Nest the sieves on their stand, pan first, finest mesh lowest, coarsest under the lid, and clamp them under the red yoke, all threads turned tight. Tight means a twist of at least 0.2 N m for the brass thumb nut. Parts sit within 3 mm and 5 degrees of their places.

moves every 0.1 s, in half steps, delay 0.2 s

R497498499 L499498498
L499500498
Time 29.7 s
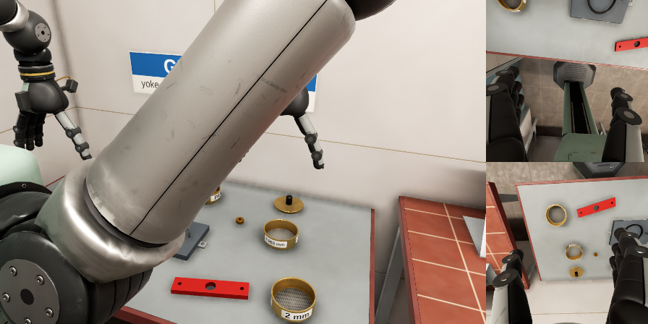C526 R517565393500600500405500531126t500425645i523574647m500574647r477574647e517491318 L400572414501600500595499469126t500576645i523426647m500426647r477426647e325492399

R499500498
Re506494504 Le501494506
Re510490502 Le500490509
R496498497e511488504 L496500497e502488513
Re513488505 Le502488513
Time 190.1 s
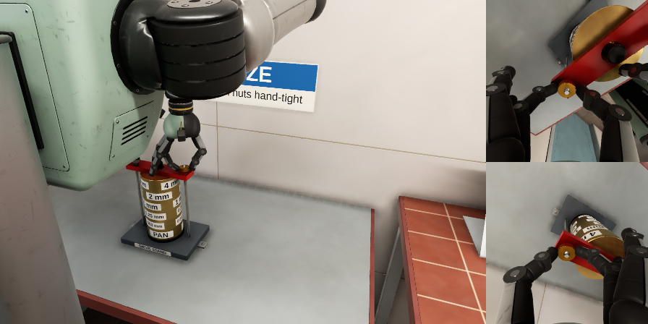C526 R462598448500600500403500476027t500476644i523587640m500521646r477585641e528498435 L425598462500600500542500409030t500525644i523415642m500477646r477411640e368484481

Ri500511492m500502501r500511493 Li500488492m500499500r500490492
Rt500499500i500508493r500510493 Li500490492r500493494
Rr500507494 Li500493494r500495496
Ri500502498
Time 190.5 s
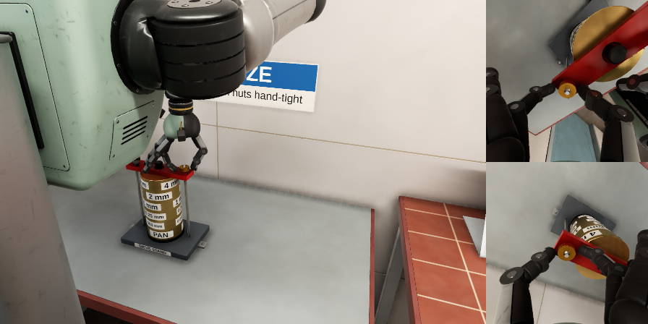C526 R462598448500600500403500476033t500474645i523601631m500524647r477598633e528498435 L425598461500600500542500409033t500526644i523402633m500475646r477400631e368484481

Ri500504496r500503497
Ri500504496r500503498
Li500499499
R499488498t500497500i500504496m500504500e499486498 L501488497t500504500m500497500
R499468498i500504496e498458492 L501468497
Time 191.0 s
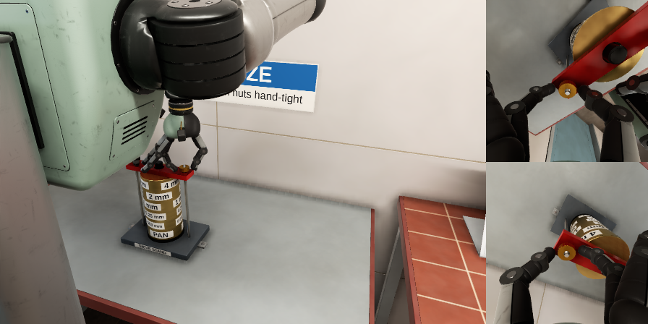C526 R462598448500600500403500476033t500474645i523599633m500524647r477601631e528498435 L425598462500600500542500409033t500526644i523398630m500475646r477398629e368484481

R510448493t500497500r500501499e503442480 L489448501t500504500m500497500
R527436486t500495500m500505500e528446466 L471436506t500506500m500494500
R548440480t500492500i500504496m500508500e550460452 L450440512t500509500m500492500
R571460473t500490500m500509500 L429460520t500510500m500491500
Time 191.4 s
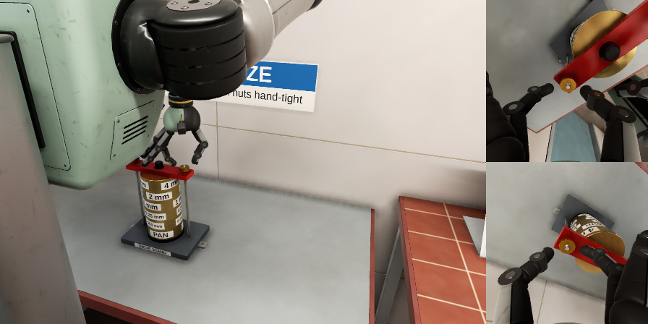C526 R464591448500600500403500476039t500471645i523598633m500528647r477602630e530488431 L423591462500600500542500409040t500529645i523398629m500472646r477398629e362478478

R581476470m500507500 L420478527
R582484472 L418482528t500504500
R568486475i500504496 L431484524e425504466
R550490479 L451488514
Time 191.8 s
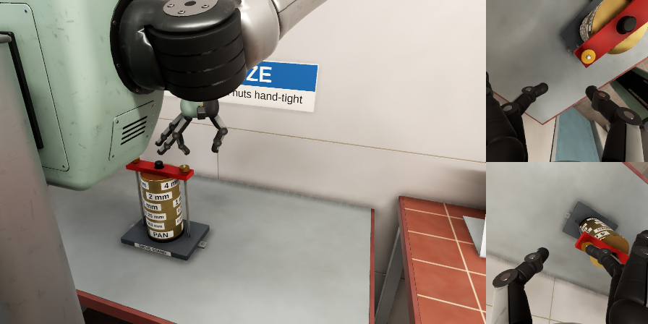C526 R479583443500600500403500476057t500462645i523598633m500537647r477602629e545485417 L408583467501600500542500409058t500539645i523397629m500463646r477398629e340477471

R529492487 L471494506
R512496494i500506494 L489498501
hold
R500500500i500504496 L500498500
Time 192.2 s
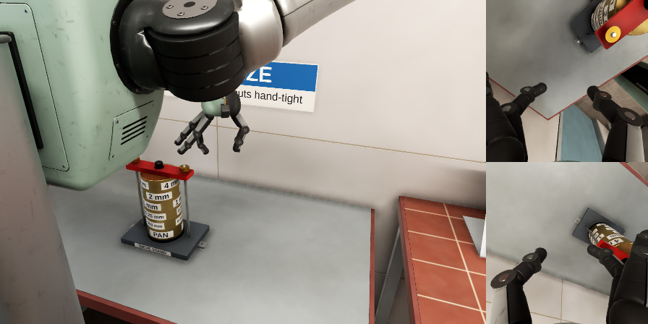C526 R488581439500600500403500476059t500461645i523598633m500538647r477602629e551485410 L399581470501600500542500409059t500539645i523397629m500463646r477398629e332478467

Ri500504496
hold
Ri500504496
L500498496
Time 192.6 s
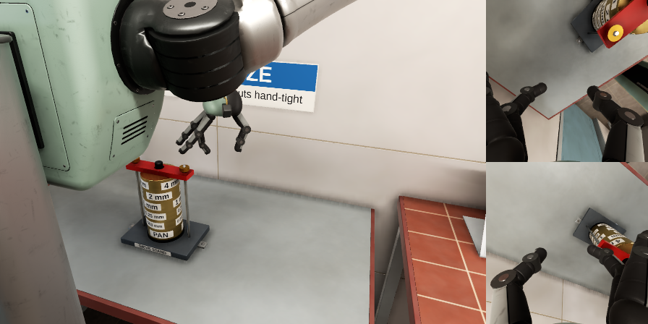C526 R488581439500600499403500476059t500461645i523598633m500538647r477602629e551485411 L399581471500600500542500409059t500539645i523397629m500463646r477398629e332478467

hold
hold
Ri500504496
hold
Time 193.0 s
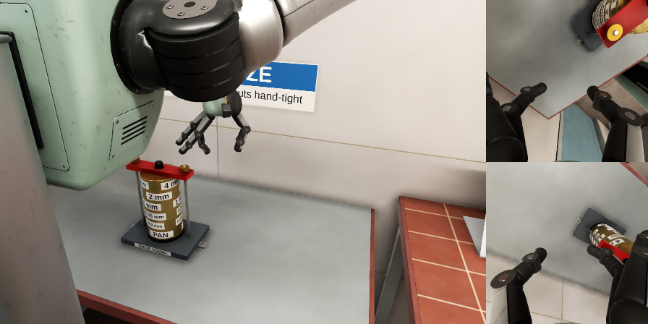C526 R488581439500600499403500476059t500461645i523598633m500538647r477602629e551485411 L399581470500600500542500409059t500539645i523397629m500463646r477398629e332478467

hold
hold
Ri500504496
hold
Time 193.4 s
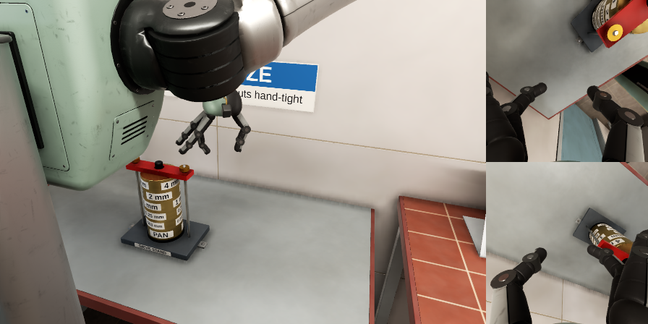C526 R488581439500600499403500476059t500461645i523598633m500538647r477602629e551485411 L399581470500600500542500409059t500539645i523397629m500463646r477398629e332478467

hold
hold
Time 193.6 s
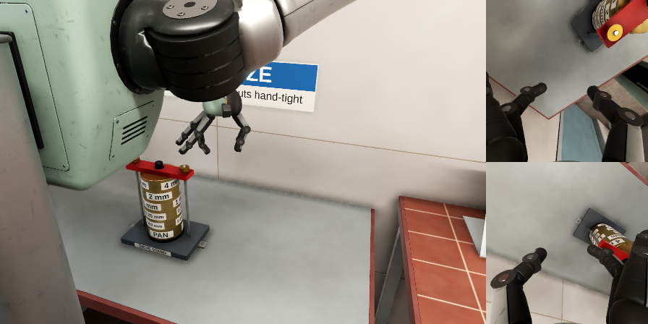C526 R488581439500600499403500476059t500461645i523598633m500538647r477602629e551485411 L399581470500600500542500409059t500539645i523397629m500463646r477398629e332478467

Ri500504496
hold
hold
hold
hold
Ri500504497
hold
hold
Ri500504496
hold
Ri500504497
Ri500503498
Ri500503497
Ri500501499
Ri500502498
done
